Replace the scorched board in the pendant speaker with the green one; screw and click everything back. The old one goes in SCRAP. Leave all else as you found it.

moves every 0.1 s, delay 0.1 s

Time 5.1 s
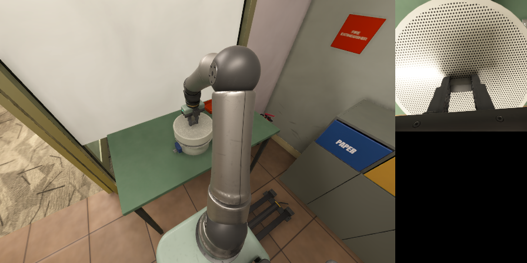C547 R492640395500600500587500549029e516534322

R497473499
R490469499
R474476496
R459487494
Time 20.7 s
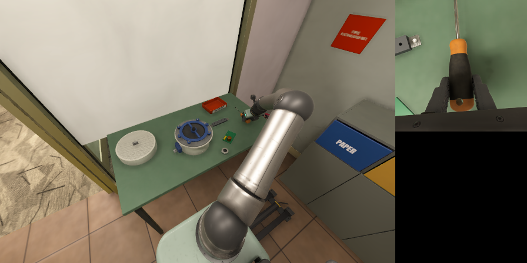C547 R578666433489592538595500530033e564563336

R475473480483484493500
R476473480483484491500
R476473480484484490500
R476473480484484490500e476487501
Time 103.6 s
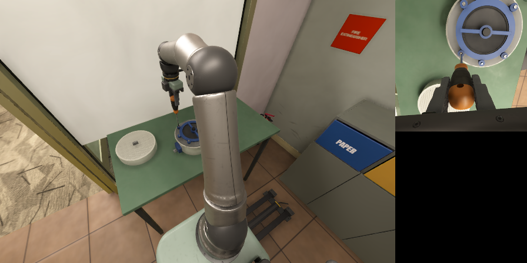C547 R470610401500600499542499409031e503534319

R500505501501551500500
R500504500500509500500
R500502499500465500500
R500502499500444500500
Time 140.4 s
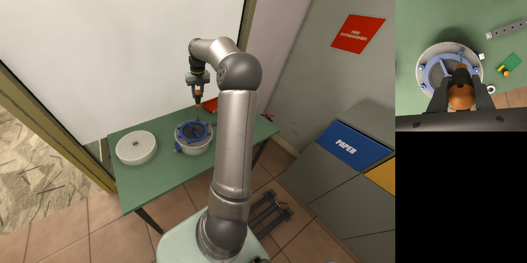C547 R498611417500600500593500537031e522540330

R501503501500439500500
R501503501500439500500e516506505
R501503501500440500500
R501503502500440501500
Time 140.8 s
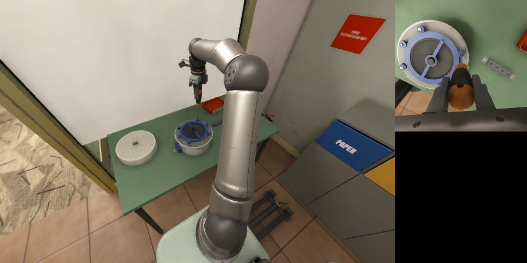C547 R499611417501600500529500596031e527542332

R500503502500439500500
R500503502500439500500
R500503501500440501500e516509506
R500503501500440501500
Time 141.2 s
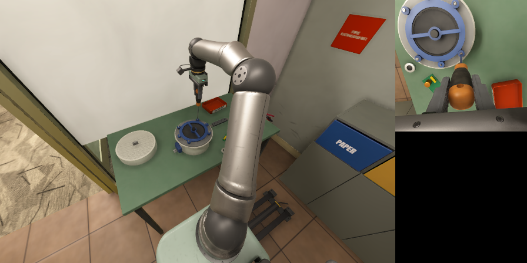C547 R499610418500600500435500576031e534546335

R499503501500443500500
R499503501500464500500
hold
R501503500500497501500
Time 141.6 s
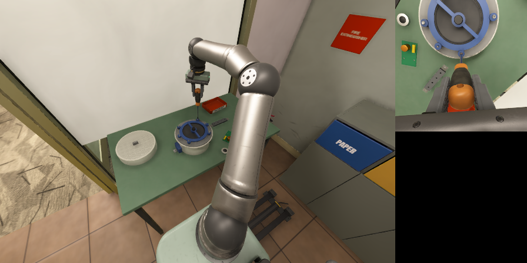C547 R499610418501600500403501523031e537548336

R500503500
hold
R500502500500503500500
R500496500500524500500
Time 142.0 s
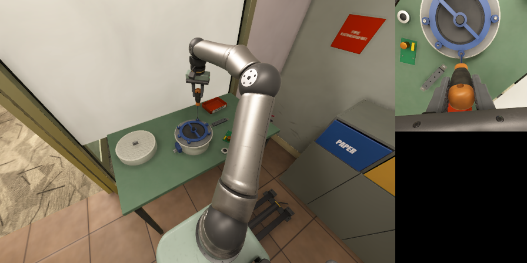C547 R499610418500600500402500521031e537548336

R501491500500546500500e492493495
R501493499500557500500e490492495
R501499499500559500500e489492494
R500502499500558500500
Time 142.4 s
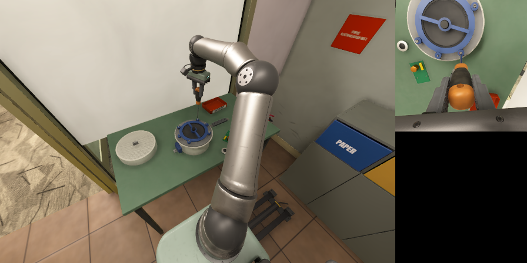C547 R499608418500600500430500572031e534545334

R500502498500558500500
R500502498500559500500
R499501499500559500500
R499500499500559500500
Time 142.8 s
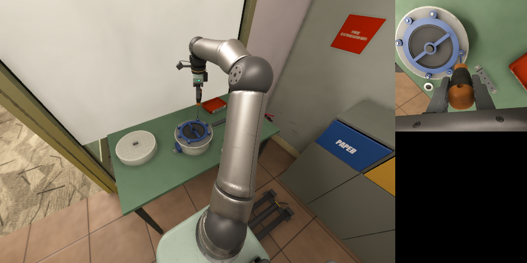C547 R499609417500600500512500599031e528542332

R499499499500559500500
R499500499500559500500e491497497
R499500500500559500500
R499500500500559500500
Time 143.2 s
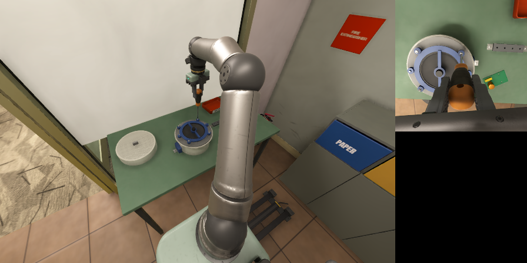C547 R499610417500600500591500542031e522540330

R498500500500559500500
R499500500500559500500
R499500501500559500500
R499499501500558500500
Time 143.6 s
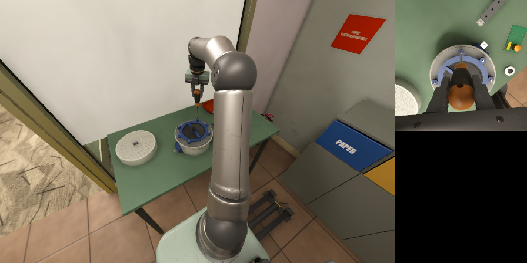C547 R498610417500600500594500466031e517539329

R500499501500558500500e492500499
R500499501501559500500
R500501502501559500500
R499503501500559500500
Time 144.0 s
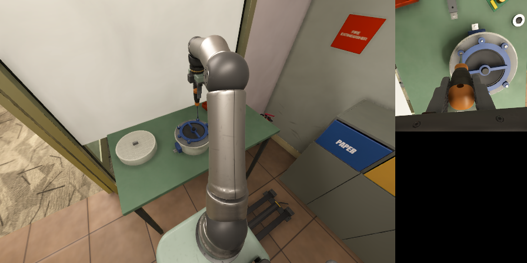C547 R498609417500600500532500405031e513539329

R500505501500551500500
R500504500500509500500
R500502499500465500500
R500502499500445500500e514500501
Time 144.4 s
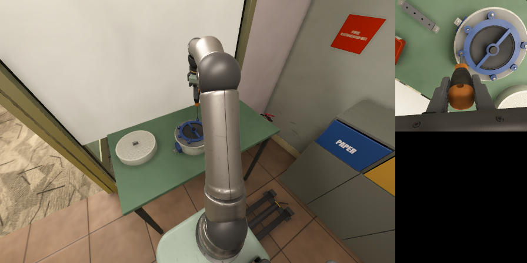C547 R498611418500600500483500401031e510539329

R501502499500440500500
R501502499500439500500
R501502499500440500500
R501502500500439500500
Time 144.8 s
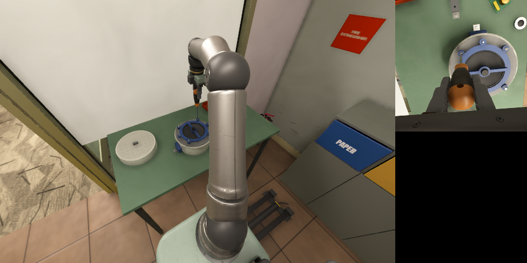C547 R498610417500600500565500424031e516539329

R501502500500439500500
R501502500500440500500
R501502500500440500500e515502502
R501502500500439500500
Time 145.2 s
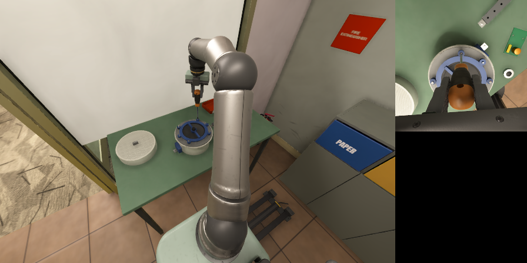C547 R498610417500600500600500493031e519539330

R502502500500439500500
R501502501500440500500
R501502501500440500500
R501503501500439500500
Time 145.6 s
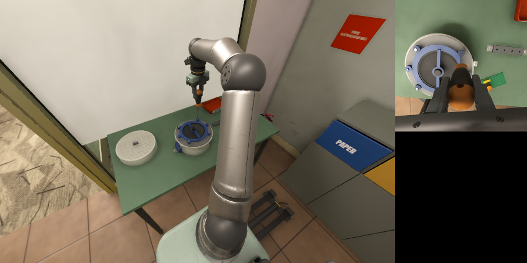C547 R499610417501600500560500580031e526541331

R501503501500439500500e517507505
R501503502500440500500
R501503502500439501500
R500503502500439500500
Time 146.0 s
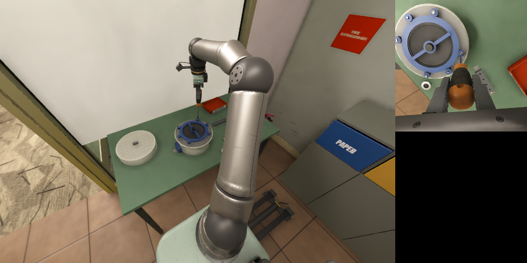C547 R499610417500600500485500599031e530543333

R499503501500440500500
R499503501500440500500
R500503501500444501500e515511507
R500503501500464501500
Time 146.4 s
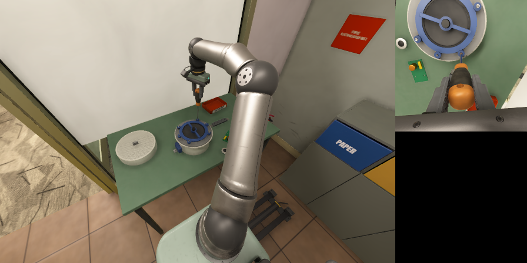C547 R499610418501600500414500550031e535546335

hold
R500503500500497500500
hold
R500502501500503500500
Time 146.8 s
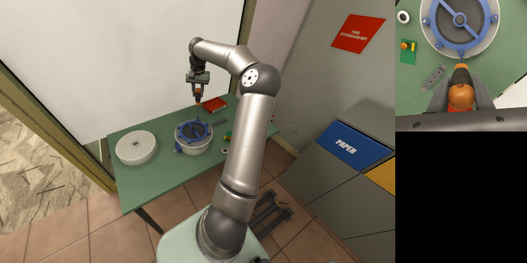C547 R499610418500600500402500521031e537548336

R501496500500524501500
R501491500500546501500
R500493499500556500500
R500499499500558500500
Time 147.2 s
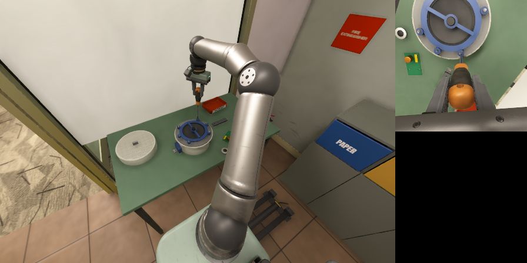C547 R499608418499600500416499555031e535546335

R501502499500559500500e491493495
R501502498500559500500
R500502498500559500500
R499500499500559500500
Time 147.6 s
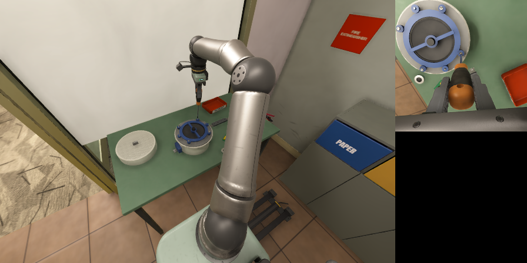C547 R499609417500600500501500600031e529542331

R499500499500559500500
R499500499500559500500
R499500499500559500500
R499500500500559500500e491498498
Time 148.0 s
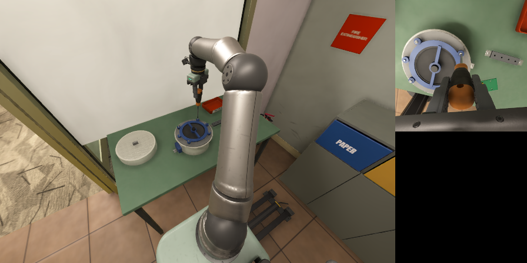C547 R499609417500600500579500561031e522540330

R499500500500558500500
R499500500500559501500
R498500500500559501500
R499500501500559500500
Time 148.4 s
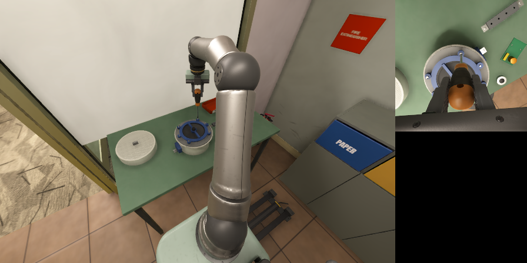C547 R498609417500600500597500477031e518539329

R500499501500559500500
R500499501500559500500
R500499501500558500500e492500500
R499501502500559500500
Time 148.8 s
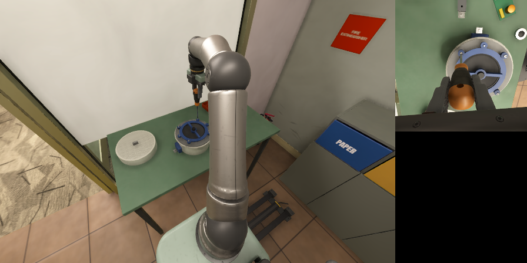C547 R498609417500600500542500409031e513539329

R501503502500559500500
R500505501500550500500
R500504500500509500500
R500502499501465500500
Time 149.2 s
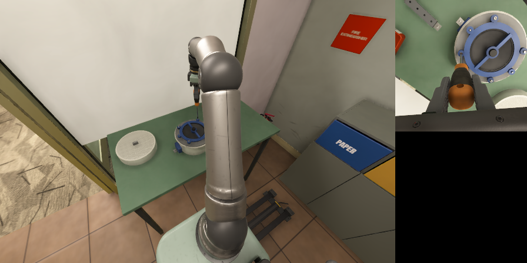C547 R498610418500600499471500404031e510539329

R500502499500445500500
R500502499500440500500e514501502
R500502499500439500500
R501502499500440500500
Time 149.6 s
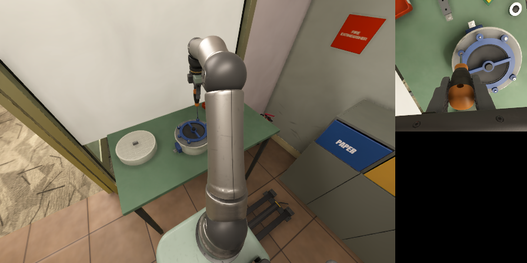C547 R498610417500600500547500412031e515539329

R501502499500440500500
R501502500500439500500
R501502500500439500500
R501503500500439500500
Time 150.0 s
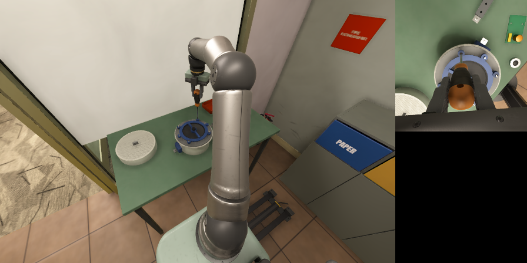C547 R498610417500600500596500471031e518539329

R501503500500440500500e516503503
R501502501500440500500
R502502501500439500500
R501502501500439500500
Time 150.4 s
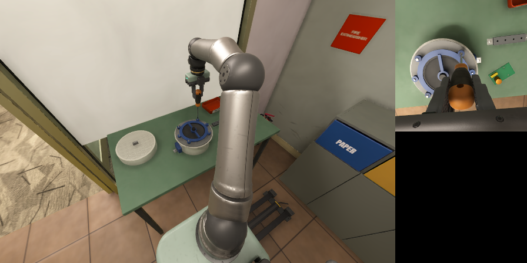C547 R499610417501600500583500556031e524541331

R501503501500440500500
R501503502500440500500
R501503502500439501500e517508506
R500503502500439500500
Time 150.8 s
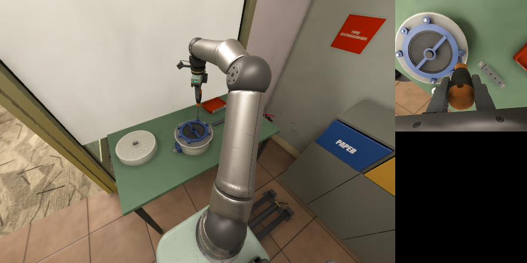C547 R499610417500600500496500600031e530543333

R500503501500440500500
R499503501500440500500
R500503501500439501500
R500503501500443501500e516511508
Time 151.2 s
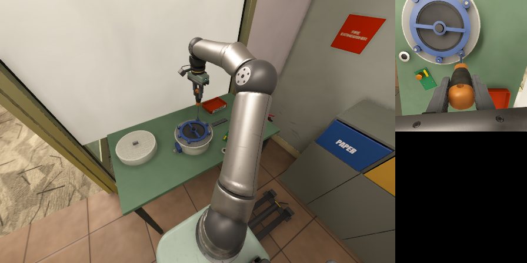C547 R499610418501600500427500568031e534545334

R500502501500465500500
R500503501500487500500
hold
hold
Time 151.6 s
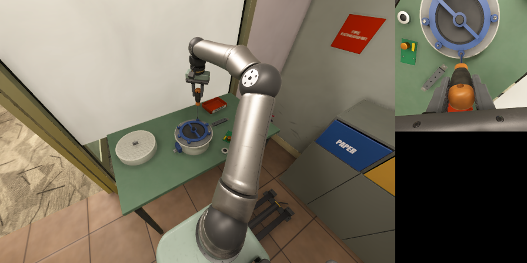C547 R499610418500600500402500521031e538548336

R501496500500524501500
R501492500500549501500
R500493499500558500500
R500499499500558500500
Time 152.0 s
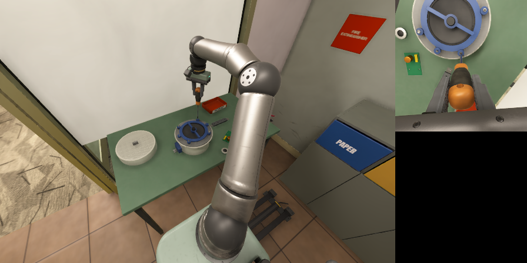C547 R499608418499600500423499564031e534545334

R501502499500558500500
R501501498500559500500e490494496
R499501499500559500500
R499501499500559500500
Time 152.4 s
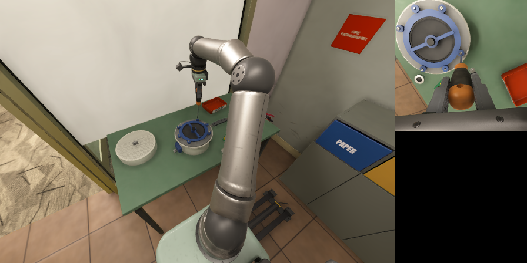C547 R499609417500600500501500600031e529542332

R499501499500559500500
R500500499500559500500
R499500499500558500500
R499500499500559500500e491497498
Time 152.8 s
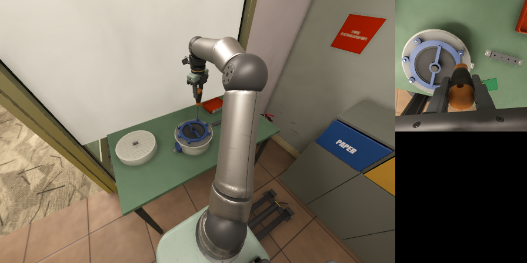C547 R499609417500600500579500561031e523540330

R499499500500559500500
R499499500500559501500
R498500500500559501500
R499500501500559500500
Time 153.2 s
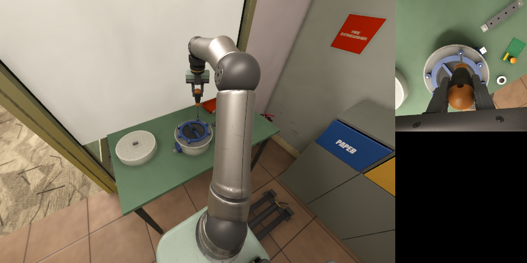C547 R498609417500600500597500477031e518539329

R499500502500559500500
R499500501500559500500
R500499501500559500500
R500500501500558500500e493500500
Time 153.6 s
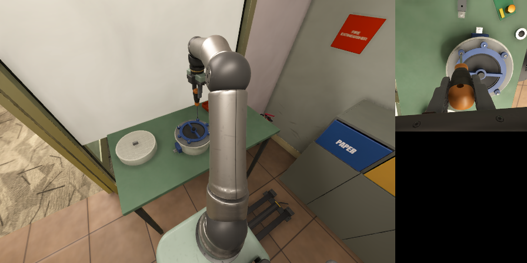C547 R498609417500600500542500409031e513539329

R500503501500558500500
R501506501500551500500
R500504500500509500500
R500503499500465500500
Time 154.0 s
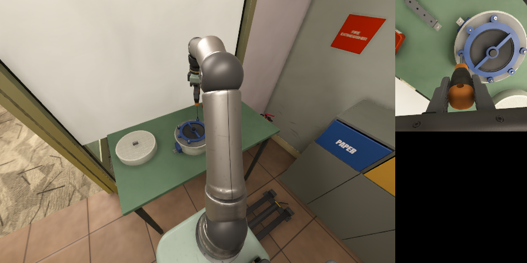C547 R498610418500600500470500405031e510539329

R500502499500445500500
R500502499500440500500
R500503499500439500500
R501503499500440500500e514502502
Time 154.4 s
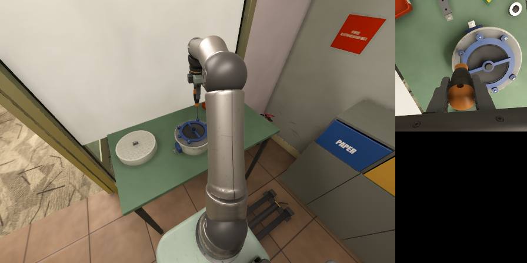C547 R498610417500600500537500407031e513539329

R501503500500440500500
R501503500500439500500
R501502500500439500500
R501502500500439500500
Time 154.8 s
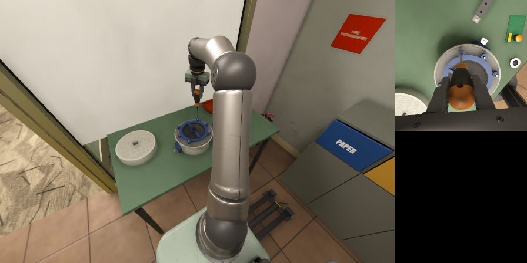C547 R498610417500600500596500471031e518539329

R502503500500440500500e515503503
R501503501500440500500
R502503501500439500500
R501503501500440500500
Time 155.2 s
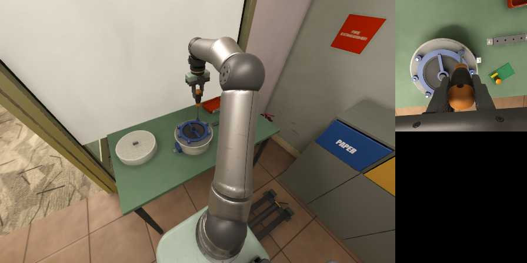C547 R499610417500600500583500556031e524540331

R501503501500440500500
R501503502500439500500e516507506
R500503502500439500500
R500503502500440501500
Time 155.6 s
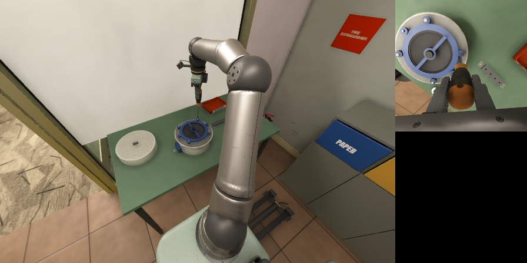C547 R499610417501600500496500600031e530543333

R500503502500440501500
R500503502500439500500
R499503501500439500500e516510507
R499503501500444501500
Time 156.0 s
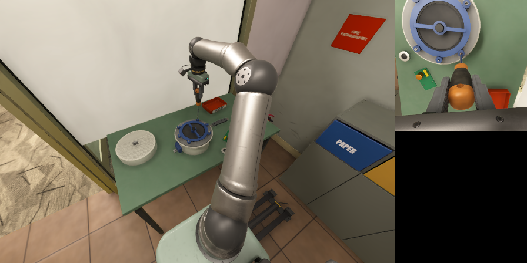C547 R499610418500600500426500568031e534546335

R500503501500465501500
R500503501500487501500
hold
R500503500500498500500
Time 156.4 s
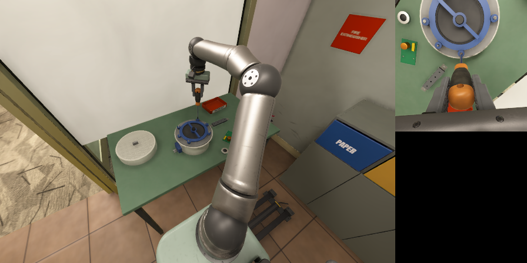C547 R499610418500600500402500522031e538548336

hold
R500502500500503500500
R501496500500524501500
R501492500500547501500
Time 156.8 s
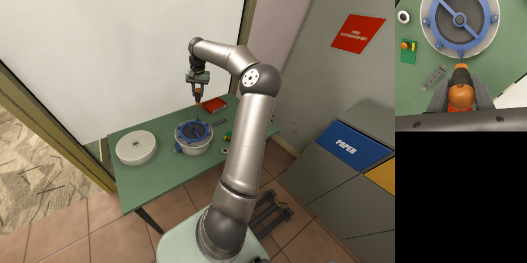C547 R499610418500600500403500523031e538548336

R501493499500557500500
R500499499500558500500
R500502499500558500500e490494495
R500501499500559500500
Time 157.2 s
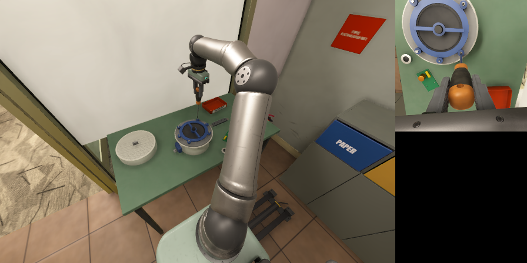C547 R499608417500600500448500585031e532544333

R500502499500559500500
R500501499500559500500
R500500499500559500500
R499500499500559500500
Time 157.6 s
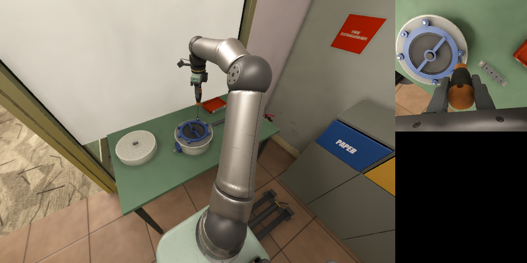C547 R499609417500600500545500590031e526541331

R499500499500559500500e491496497
R499500499500559500500
R499500500500558500500
R498499500500558500500
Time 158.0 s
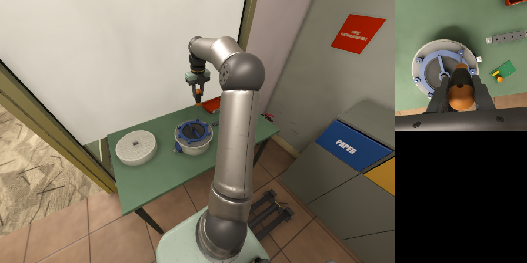C547 R499609417500600500595500532031e522540330

R499499500500559500500
R500500501500559500500
R499500501500559500500
R499500501501559500500e492500499
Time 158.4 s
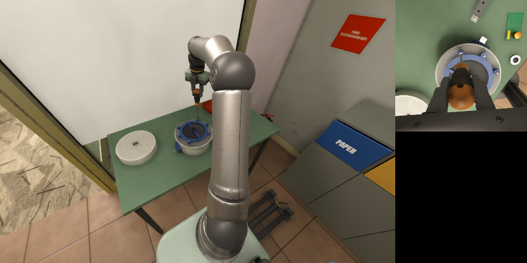C547 R498609417501600500584499446031e517539329

R500499501501559500500
R501500501500559501500
R500503501500559501500
R500506501500550500500
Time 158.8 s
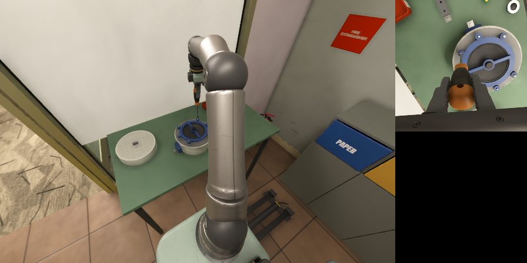C547 R498609417500600500499500400031e511539329

R500504501500509500500
R499503500500465500500
R500502499500444500500
R500502499500440500500e514500501
